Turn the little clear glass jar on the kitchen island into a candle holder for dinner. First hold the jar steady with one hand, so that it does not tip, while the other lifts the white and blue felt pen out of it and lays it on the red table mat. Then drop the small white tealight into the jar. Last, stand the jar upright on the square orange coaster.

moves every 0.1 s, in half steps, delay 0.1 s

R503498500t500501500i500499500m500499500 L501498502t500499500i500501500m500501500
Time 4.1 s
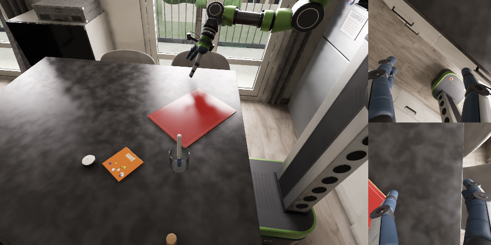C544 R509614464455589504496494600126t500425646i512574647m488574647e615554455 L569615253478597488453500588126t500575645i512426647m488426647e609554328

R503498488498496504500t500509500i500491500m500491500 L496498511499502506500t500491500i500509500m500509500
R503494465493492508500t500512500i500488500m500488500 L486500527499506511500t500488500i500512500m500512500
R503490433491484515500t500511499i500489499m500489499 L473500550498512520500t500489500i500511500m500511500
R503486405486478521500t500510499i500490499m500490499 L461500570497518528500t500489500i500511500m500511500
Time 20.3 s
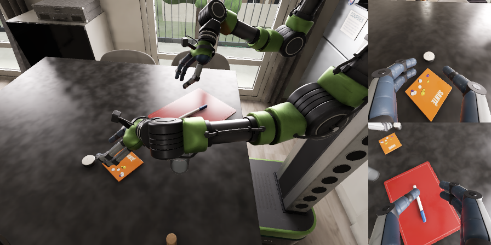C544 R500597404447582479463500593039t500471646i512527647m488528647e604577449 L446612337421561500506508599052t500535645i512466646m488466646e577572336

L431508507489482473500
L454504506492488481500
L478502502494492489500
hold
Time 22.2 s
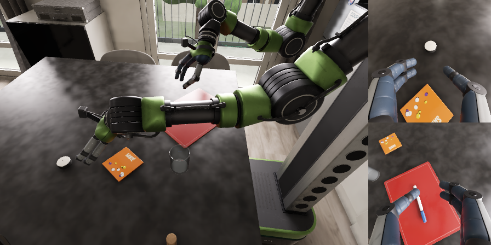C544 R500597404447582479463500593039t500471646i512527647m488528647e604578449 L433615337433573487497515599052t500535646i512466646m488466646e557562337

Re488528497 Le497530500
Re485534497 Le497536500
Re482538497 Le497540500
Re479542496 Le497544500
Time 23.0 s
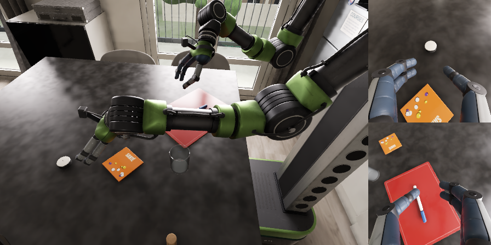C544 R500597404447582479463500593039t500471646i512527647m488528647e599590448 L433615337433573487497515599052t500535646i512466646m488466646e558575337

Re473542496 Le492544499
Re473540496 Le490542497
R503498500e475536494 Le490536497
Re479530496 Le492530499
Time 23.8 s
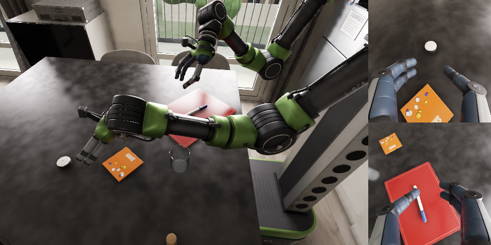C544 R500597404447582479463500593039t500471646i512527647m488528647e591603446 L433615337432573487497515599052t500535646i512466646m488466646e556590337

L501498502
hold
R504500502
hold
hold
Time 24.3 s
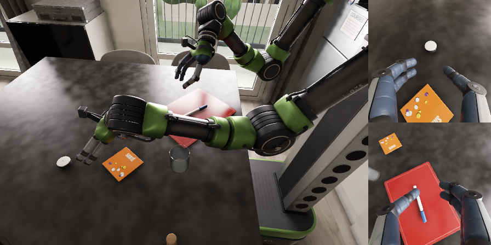C544 R500597404447582479463500593039t500471646i512527647m488528647e591603446 L433615337432573487496515599052t500535646i512466646m488466646e556590337

L484498500t500498500i500502500m500502500
L462498497t500496499
L434498494t500499500
L417502495
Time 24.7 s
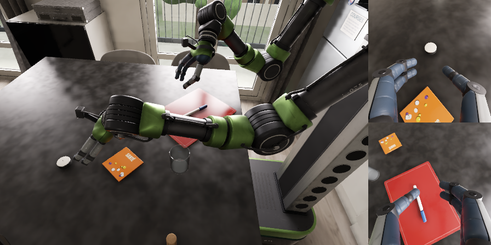C544 R500597404447582479463500593039t500471646i512527647m488528647e591603446 L429615337432573487496515599049t500533645i512467646m488467646e550586336

L411506494
L419516495501502502500
R503498500 L448528496
L475540497
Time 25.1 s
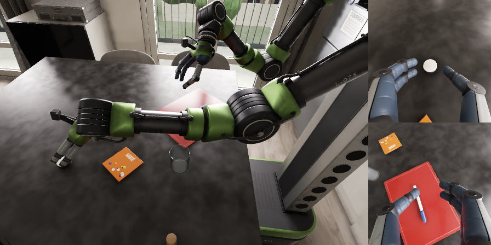C544 R500597404447582479463500593039t500471646i512527647m488528647e591603446 L415616336433573487497515599049t500534646i512467646m488467646e540574335

L496542498
L503536500
L504522502
hold
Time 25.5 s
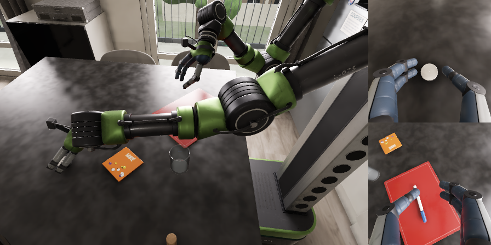C544 R500597404447582479463500593039t500471646i512527647m488528647e591603446 L411623335432572488497514599049t500534646i512467646m488467646e535568334

L504500502
Lt500496500i500504500m500504500
Lt500492500i500507500m500507500
Lt500496499i500503500m500503500
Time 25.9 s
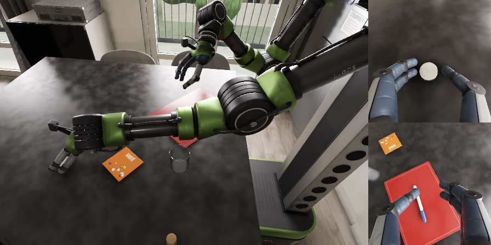C544 R500597404447582479463500593039t500471646i512527647m488528647e591603446 L411625335432572488497514599048t500533646i512468646m488468646e535568334

Lt500497500i500502500m500502500
Lt500495500i500505500m500505500
Lt500496500
Lt500496500i500505500
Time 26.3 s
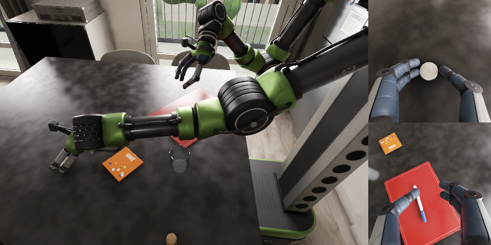C544 R500597404447582479463500593039t500471646i512527647m488528647e591603446 L411625335432572488497514599037t500527645i512473646m488473646e535568334

Lt500498499i500501499m500501499
Lt500494498i500503499m500504499
Lt500490497i500505498m500508498
hold
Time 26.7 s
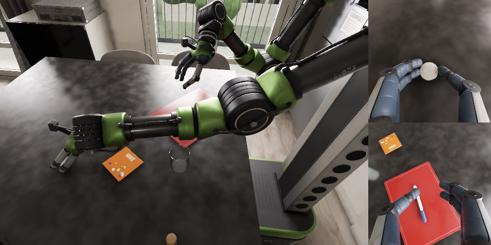C544 R500597404447582479463500593039t500471646i512527647m488528647e591603446 L411625335432572488497514599031t500524645i512478646m488474646e535568334

Lt500492498i500505499m500511498
Lm500512497
Lt500492498
hold
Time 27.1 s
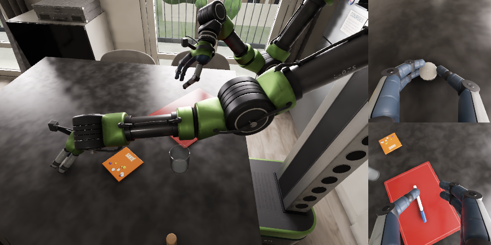C544 R500597404447582479463500593039t500471646i512527647m488528647e591603446 L411625335432572488497514599026t500522644i512483644m488474647e535568334

hold
L511482501t500495499i500499501m500510498
L524466501m500509498
L552454502t500496499
L580450500500498500500t500496499i500499500m500508498
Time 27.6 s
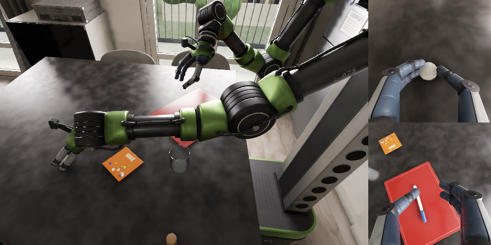C544 R500597404447582479463500593039t500471646i512527647m488528647e591603446 L415621335432572488497514599026t500522645i512483645m488474647e540574335

L600450500t500497499i500498500
L605450500m500507498
L605452500m500508498
L605454500t500495499i500501500m500509498
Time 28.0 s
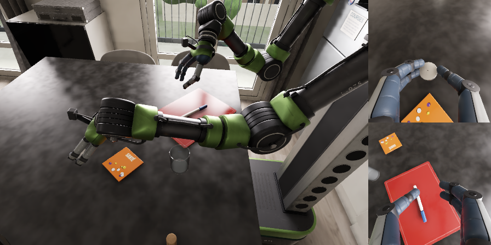C544 R500597404447582479463500593039t500471646i512527647m488528647e591603446 L432612335432572487496514599028t500523645i512481645m488474647e555589336

L605454500499498498500t500494499i500502500m500510498
L607456502t500493498m500511497
L607462502
L608470501500498500500t500494499m500509498
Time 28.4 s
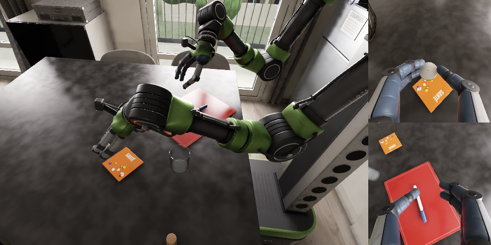C544 R500597404447582479463500593039t500471646i512527647m488528647e591603446 L451604335432572486496515599026t500522645i512483645m488474647e567597336

L607482499t500496499i500499500m500508498
L605492500
L605500500t500497499i500498500m500507498
L604502502
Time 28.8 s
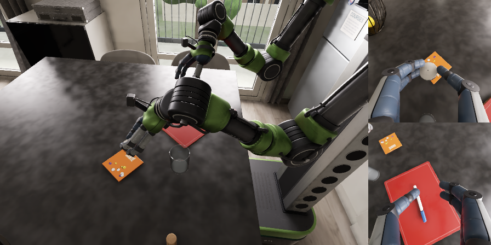C544 R500597404447582479463500593039t500471646i512527647m488528647e591603446 L467602335432572486495515599027t500523645i512482645m488474647e578602337

L604504502
L604504502500498500500t500495499m500508498
L602504500t500494499i500501500m500509498
L595504501t500493499i500502500
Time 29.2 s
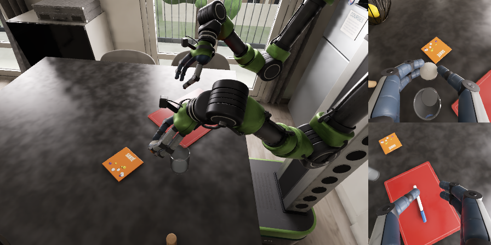C544 R500597404447582479463500593039t500471646i512527647m488528647e591603446 L488603335432572485494515599028t500523645i512481645m488475647e598608340

L577502500
L557502501t500495498m500508498
L531500501t500497499i500499501m500507499
Lt500498500i500497501m500506499
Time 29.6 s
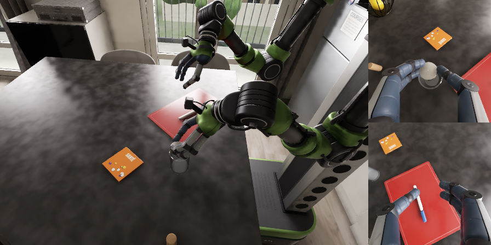C544 R500597404447582479463500593039t500471646i512527647m488528647e591603446 L499604335432572485494515599027t500523645i512482645m488474647e608609342

Lt500499500
Li500497500m500505499
Lm500504499
L503500500t500498499i500498500m500503499
L504504502i500499500m500504499
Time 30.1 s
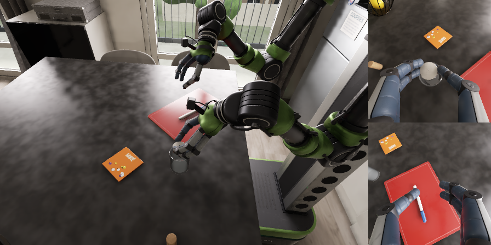C544 R500597404447582479463500593039t500471646i512527647m488528647e591603446 L499604335432572485494515599030t500524646i512479646m488475647e608609342

L504512502t500496499i500501500m500505499
L502514503t500494498i500503499m500507498
L502512503t500495499m500506499
Lt500499500i500499500m500502500
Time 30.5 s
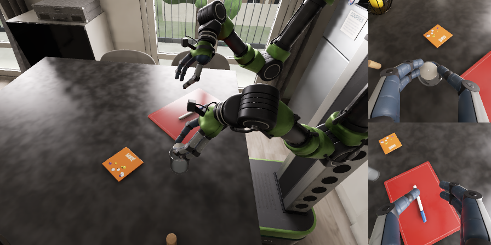C544 R500597404447582479463500593039t500471646i512527647m488528647e591603446 L499606335432572485494515599028t500523645i512481645m488475647e609609342

L503502500t500502500i500497501m500499500
L503500500t500503500i500495501m500498500
Lt500504500i500495501m500497500
Lt500505500i500495500m500496500
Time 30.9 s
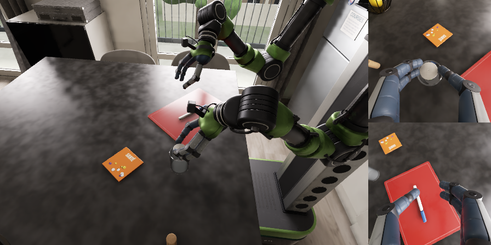C544 R500597404447582479463500593039t500471646i512527647m488528647e591603446 L499606335432572485494515599033t500526646i512477646m488473647e610609342

Lt500512500i500487500m500489499
Lt500513500i500486500m500489499
Lt500509500
Lm500497500
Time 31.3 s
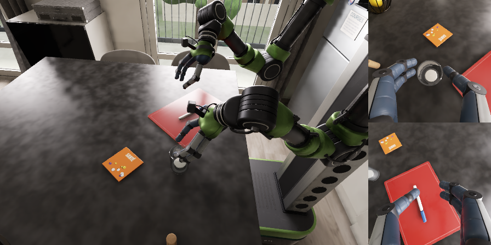C544 R500597404447582479463500593039t500471646i512527647m488528647e591603446 L499606335432572485494515599057t500538646i512465647m488463647e610609342

hold
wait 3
L506512498507498499500t500505500i500495500m500495500
L508526494513498500500
L508540494518500501500m500496500
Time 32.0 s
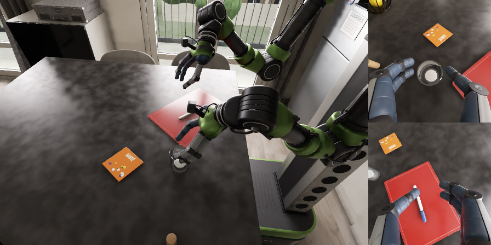C544 R500597404447582479463500593039t500471646i512527647m488528647e591603446 L500608335433573486494512599065t500542646i512459646m488459647e611609343

L505546496517500502500
L504548499514500502500
L503540500511500501500
L503526500508500501500
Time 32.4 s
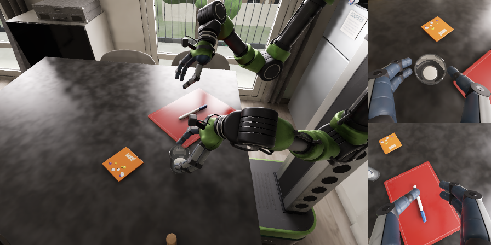C544 R500597404447582479463500593039t500471646i512527647m488528647e591603446 L500616334432573494493503600070t500544646i512457646m488457647e615609344

hold
hold
Lt500496500i500504500m500504500
Lt500495500i500505500m500505500
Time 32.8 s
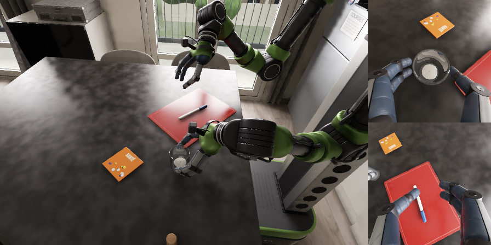C544 R500597404447582479463500593039t500471646i512527647m488528647e591603446 L500618334432573496493500600069t500544646i512457646m488457647e616609344

Lt500495500i500505500m500505500
Lt500495500i500505500m500505500
Lt500495500i500505500m500505500
Lt500495500i500505500m500505500
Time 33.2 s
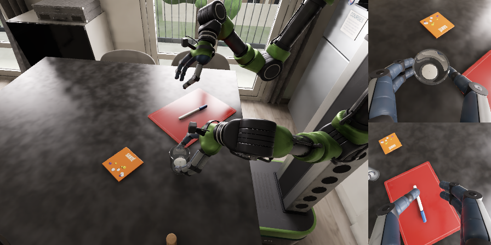C544 R500597404447582479463500593039t500471646i512527647m488528647e591603446 L500618335432573496493500600057t500538646i512464646m488463647e616609344

Lt500500499i500505500m500505500
Lt500501500i500501500m500505500
Lt500499500m500501500
Lt500493500i500502500m500502500
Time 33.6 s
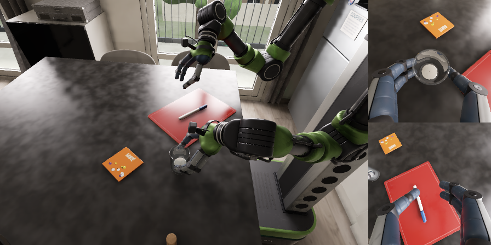C544 R500597404447582479463500593039t500471646i512527647m488528647e591603446 L500618334432573496493500600054t500538646i512466647m488467647e616609344

Lt500489498i500506499m500504499
Lt500487497i500509498m500507498
Lm500508498
Li500510498m500510498
